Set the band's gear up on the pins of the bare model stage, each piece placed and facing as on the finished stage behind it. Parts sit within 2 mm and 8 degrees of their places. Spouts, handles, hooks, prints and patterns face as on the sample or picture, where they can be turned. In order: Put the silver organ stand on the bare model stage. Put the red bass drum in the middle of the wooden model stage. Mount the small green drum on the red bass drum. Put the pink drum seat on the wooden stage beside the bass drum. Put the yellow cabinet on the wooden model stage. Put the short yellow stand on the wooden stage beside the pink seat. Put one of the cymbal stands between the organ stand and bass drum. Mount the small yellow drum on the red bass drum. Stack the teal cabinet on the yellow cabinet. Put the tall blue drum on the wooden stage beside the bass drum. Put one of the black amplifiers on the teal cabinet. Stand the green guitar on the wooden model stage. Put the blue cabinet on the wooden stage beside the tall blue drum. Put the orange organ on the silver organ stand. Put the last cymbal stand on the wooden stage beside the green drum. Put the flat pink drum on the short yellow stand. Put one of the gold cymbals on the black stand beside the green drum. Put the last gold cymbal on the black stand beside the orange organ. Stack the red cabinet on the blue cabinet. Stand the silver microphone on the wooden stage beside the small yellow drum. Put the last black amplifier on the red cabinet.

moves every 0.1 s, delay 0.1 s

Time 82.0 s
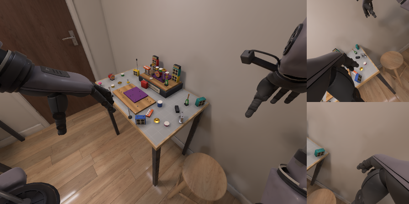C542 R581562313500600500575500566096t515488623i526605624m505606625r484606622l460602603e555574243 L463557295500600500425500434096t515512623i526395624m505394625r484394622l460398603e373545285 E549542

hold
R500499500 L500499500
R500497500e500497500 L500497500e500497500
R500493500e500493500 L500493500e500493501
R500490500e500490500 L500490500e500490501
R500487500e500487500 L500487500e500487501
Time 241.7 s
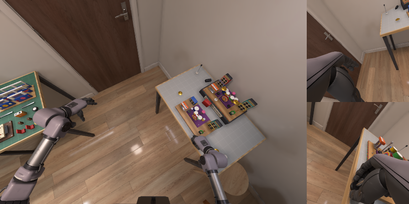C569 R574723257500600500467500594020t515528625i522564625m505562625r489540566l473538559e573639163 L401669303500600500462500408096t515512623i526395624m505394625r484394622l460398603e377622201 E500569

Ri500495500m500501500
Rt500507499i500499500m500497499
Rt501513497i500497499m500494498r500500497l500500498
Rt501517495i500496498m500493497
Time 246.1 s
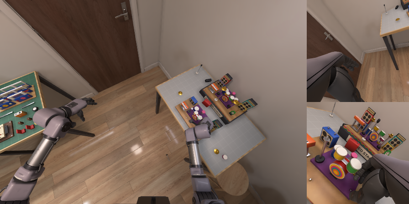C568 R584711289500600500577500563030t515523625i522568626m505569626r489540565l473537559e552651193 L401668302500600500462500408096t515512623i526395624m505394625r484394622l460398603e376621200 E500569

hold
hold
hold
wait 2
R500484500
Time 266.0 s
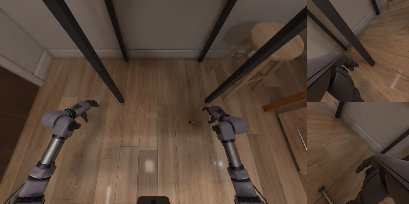C569 R589689298500600500482500598044t515507625i524589626m505544575r489540566l473537559e595641194 L402676301500600500462500407096t515512623i526395624m505394625r484394622l460398603e386628199 E500569

R481544494500512499500t500503500i499496500
R483537495500510500500t500503500i500496500
R487529496500508500500t500502500i500496500 L500500500
R494516498t500502500
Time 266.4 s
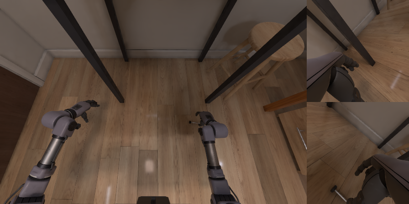C569 R581706295499600500498500600035t515512625i524581626m505544575r489540566l473537559e573648192 L402676301500600500462500407096t515512623i526395624m505394625r484394622l460398603e386628198 E500569

Ri500497500
Rt500507499i499493499m500500498r500500498l500500499
R501500500t500501500i500500499m500500499r500500501l500500501
Ri500502500m500500501r500500501l500500501
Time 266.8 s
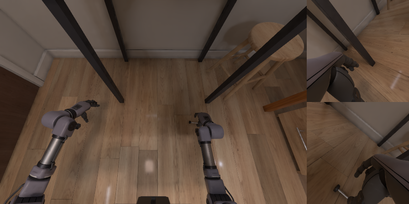C569 R581709295500600500501500600028t515517624i523575625m505544573r489540565l473537559e569649192 L403677301500600500462500407096t515512623i526395624m505394625r484394622l460398603e386628198 E500569

Rm500500501
R499501500500501501500t500501500i500499501
R499505501499504506500t500501500
R499511502498507513500t500506499i499495499m500500499r500500499l500500499
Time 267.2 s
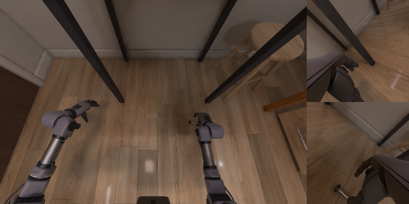C569 R580709295498600500502500600030t515515625i523577626m505544574r489540566l473537560e569649192 L402676301500600500462500407096t515512623i526395624m505394625r484394622l460398603e386628198 E500569

R498516502498509519500t500502500i500498500m500499500r500499500
R497520502498511523500i500499500m500500501
R497521502499512524500t500504500i499495500m500500499r500500499
R497519502500512523500t500501500i500499500m500501500r500501500l500500501
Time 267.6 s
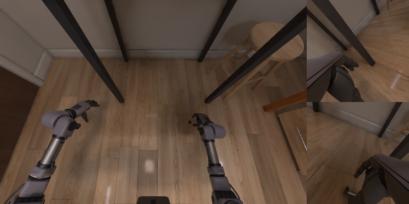C569 R578717296470595499515506599026t515518624i523574626m505543575r489539566l473537559e575648195 L403676301500600500462500407096t515512623i526395624m505394625r484394622l460398603e386628198 E500569

R497516501500510518500t500503500i500497500
R498511501501507513500t500499500i500502500r500500501
R499505501501503507500
Rt500499500
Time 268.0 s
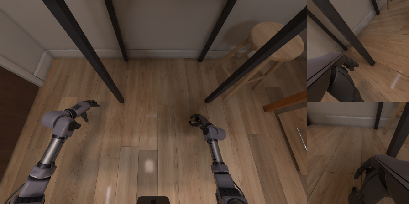C569 R576722297448585505526510596023t515520624i523572626m505544574r489540566l473537560e579647197 L402676301500600500462500407096t515512623i526395624m505394625r484394622l460398603e386628198 E500569

hold
hold
R499509499
R499516499
R499516499
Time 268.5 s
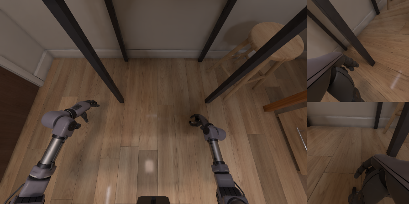C569 R576723297447585505526511596024t515519624i523573626m505544574r489540566l473537560e580647198 L402677301500600500462500407096t515512623i526395624m505394625r484394622l460398603e386628198 E500569

R500511500
R500507500
hold
hold
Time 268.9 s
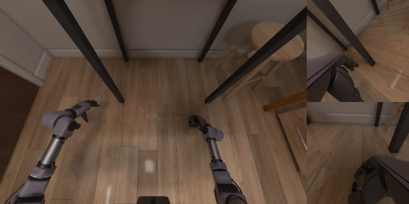C569 R576729297447585505526511596024t515519624i523573626m505544574r489540566l473537560e578648201 L402676301500600500462500407096t515512623i526395624m505394625r484394622l460398603e386628198 E500569

hold
R500501500
R500503500
R500504500
R500504500
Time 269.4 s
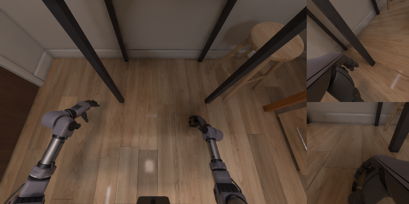C569 R575730297447585505526511596024t515519624i523573626m505544574r489540566l473537560e578648201 L402676301500600500462500407096t515512623i526395624m505394625r484394622l460398603e386628198 E500569

R500504500
R500504500
R500500500
hold
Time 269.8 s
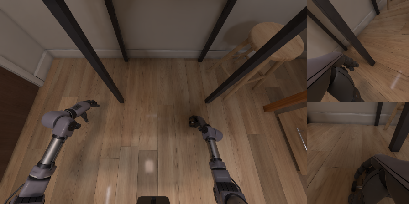C569 R576731297447585505526510596023t515519624i523572625m505544574r489540566l473537560e578648202 L402676301500600500462500407096t515512623i526395624m505394625r484394622l460398603e386628198 E500569

hold
hold
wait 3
Rt500504500i500496500
R500500500t500505500i499495500
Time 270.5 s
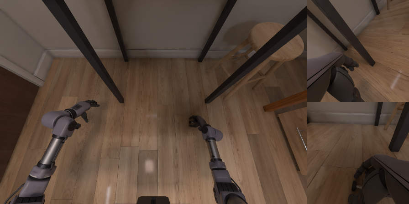C569 R576730297447585505526510596024t515520624i523573626m505544574r489540566l473537560e578648202 L402676301500600500462500407096t515512623i526395624m505394625r484394622l460398603e386628198 E500569

Rt500505500
Rt500504500i500495500
R500499500t500504500i500495500
Rt500504500i500495500
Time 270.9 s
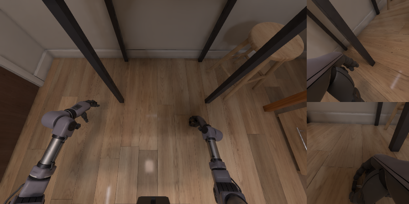C569 R576730297447585505526511596015t515526624i522567626m505544574r489540566l473537560e578648202 L402676301500600500462500407096t515512623i526395624m505394625r484394622l460398603e386628198 E500569

Rt500504500i500495500
Rt500504500i500495500
Rt501503499i500496499r500500499l500500499
Rt501508498i499492497m500499497r500500497l500500498
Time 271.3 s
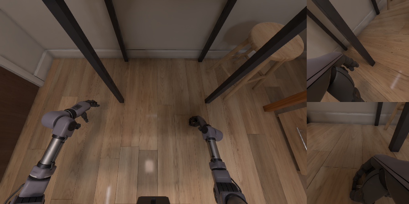C569 R576730297447585505526511596010t515528625i522563626m505544574r489540566l473537560e578648202 L402676301500600500462500407096t515512623i526395624m505394625r484394622l460398603e386628198 E500569

Rt501513496i499488495m500500497l500500497
Rm500500497r500500497
Rt502513496i499488496m500500497r500500497l500500498
Rm500500497r500500497l500500498
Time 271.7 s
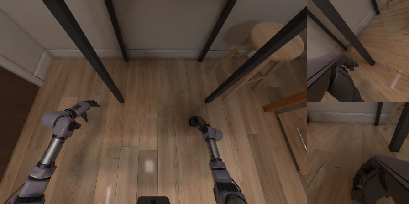C569 R576730297447585505526511596008t513530624i522562625m505544571r489540563l473537557e578648202 L402676301500600500462500407096t515512623i526395624m505394625r484394622l460398603e386628198 E500569

Rt503512497m500500497r500500497l500500498
hold
Ri499487496m500500497r500501497l500501498
hold
Rt504512497m500500497r500501498l500501498
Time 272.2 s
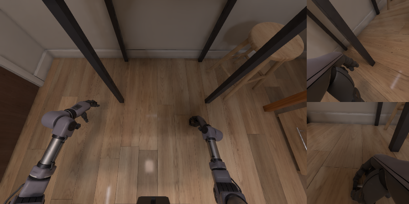C569 R576730297447585505526511596008t514530624i522562625m505544567r489540559l473538554e578648202 L402676301500600500462500407096t515512623i526395624m505394625r484394622l460398603e386628198 E500569

hold
Rm500501498r500501499l500501498
hold
hold
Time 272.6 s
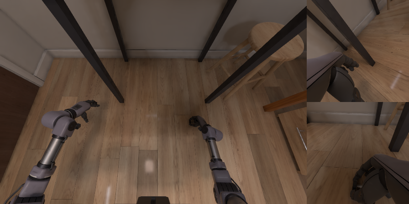C569 R576730297447585505526511596008t515530624i522562625m505544564r488542557l473539552e578648202 L402676301500600500462500407096t515512623i526395624m505394625r484394622l460398603e386628198 E500569

R501492500
R503480500
R508468501
R515458502
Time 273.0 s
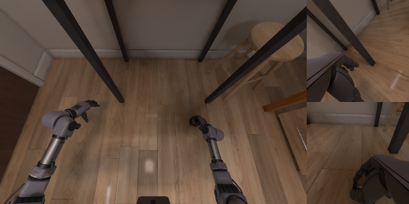C569 R576726297447585505526510596009t515530624i522562625m505545563r488542556l472539551e579647200 L402676301500600500462500407096t515512623i526395624m505394625r484394622l460398603e386628198 E500569

R520453503
R522452504
R523452504
R523454504
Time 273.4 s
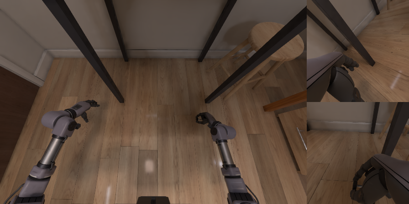C569 R584707298448585505526510596009t515530624i522562625m505545563r488542556l472539551e591642194 L402676301500600500462500407096t515512623i526395624m505394625r484394622l460398603e386628199 E500569

R524454504
R524455504
R522458505
R518466504
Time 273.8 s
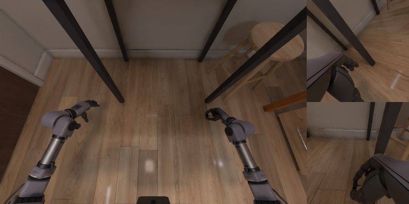C569 R594687300448585505526510596009t515530624i522562625m505545563r488542556l472539551e610630192 L402676301500600500462500407096t515512623i526395624m505394625r484394622l460398603e386628198 E500569

R511478502
hold
hold
hold
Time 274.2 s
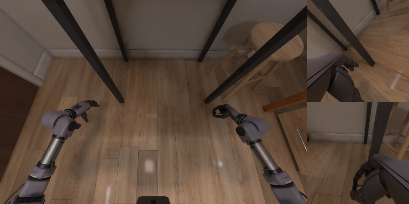C569 R599677300447585505526511596009t515530624i522562625m505545563r488542556l472539551e621620193 L403677301500600500462500407096t515512623i526395624m505394625r484394622l460398603e386628198 E500569

hold
hold
R502500501
hold
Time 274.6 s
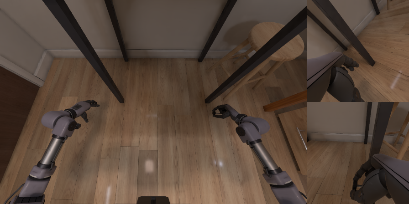C569 R599677300447585505526511596009t515530624i522562625m505545563r488542556l472539551e621620193 L403676301500600500462500407096t515512623i526395624m505394625r484394622l460398603e386628198 E500569

R500500500
hold
hold
R501499500500499492500
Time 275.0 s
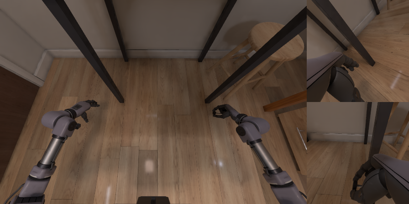C569 R599677301447585505526511596009t515530624i522562625m505545563r488542556l472539551e621620193 L402676301500600500462500407096t515512623i526395624m505394625r484394622l460398603e386628198 E500569

R503499500500498485500
R502499500500498482500
R501499500501498482500
R502499500501498481500
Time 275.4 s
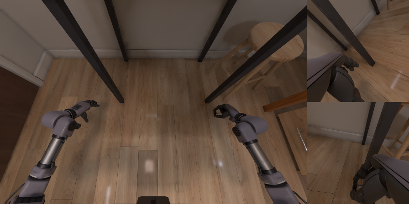C569 R601677301463593504525506597009t515530624i522562625m505545563r488542556l472539551e617624193 L402677301500600500462500407096t515512623i526395624m505394625r484394622l460398603e386628198 E500569

R503499500501498481500
R503500500500498481500
R502500500500499482500
R501500500500499482500
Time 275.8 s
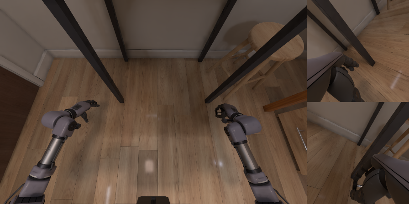C569 R603677300489599504523499597009t515530624i522562625m505545563r488542556l472539551e607633193 L403677301500600500462500407096t515512623i526395624m505394625r484394622l460398603e386628198 E500569

R501500500500498482500
R503501500501497481500
R503501500501498482500
R503501500500498482500
